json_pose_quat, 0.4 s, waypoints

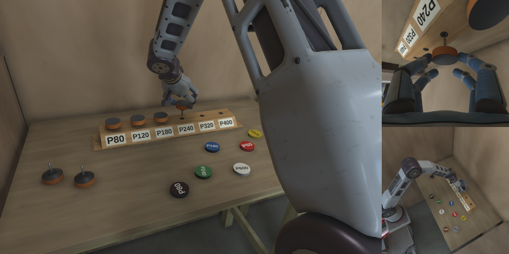R 969 -92 112, 46 -46 -76, 71 71 0, 46, tips 18 -31 147, 18 30 147, -18 23 146, -18 -23 146. Camera 223 207 465, 79 -35 -50, -38 -92 6
{"arm": {"position": [0.969, -0.092, 0.112], "rotation": [0.323, 0.358, 0.866, -0.132], "gripper": 0.046, "thumb": [0.018, -0.031, 0.147], "index": [0.018, 0.030, 0.147], "middle": [-0.018, 0.023, 0.146], "ring": [-0.018, -0.023, 0.146]}}

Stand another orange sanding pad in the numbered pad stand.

{"arm": {"position": [0.969, -0.092, 0.108], "rotation": [0.321, 0.358, 0.867, -0.133], "gripper": 0.031, "thumb": [0.018, -0.026, 0.146], "index": [0.017, 0.025, 0.146], "ring": [-0.018, -0.024, 0.146]}}
